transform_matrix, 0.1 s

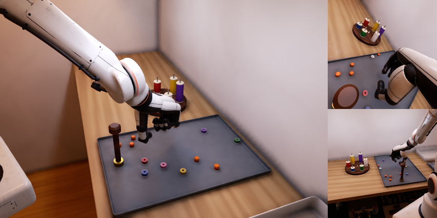R 542 -179 95, 3 0 -100, 98 22 3, 12, tips 24 43 155, 25 90 156, 8 62 105, -14 57 94, -31 55 85. Base. Camera 112 -676 603, 58 62 -53, 73 -68 1
matrix: -0.219 0.975 0.031 0.542 0.976 0.219 0.004 -0.179 -0.003 0.031 -0.999 0.095; gripper: 0.012; thumb: 0.024 0.043 0.155; index: 0.025 0.090 0.156; middle: 0.008 0.062 0.105; ring: -0.014 0.057 0.094; little: -0.031 0.055 0.085
base: 0.000 0.000 0.000

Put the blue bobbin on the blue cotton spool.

matrix: -0.219 0.975 0.022 0.516 0.976 0.219 0.007 -0.193 0.002 0.023 -1.000 0.083; thumb: 0.025 0.043 0.155; middle: 0.008 0.062 0.106; little: -0.030 0.055 0.085
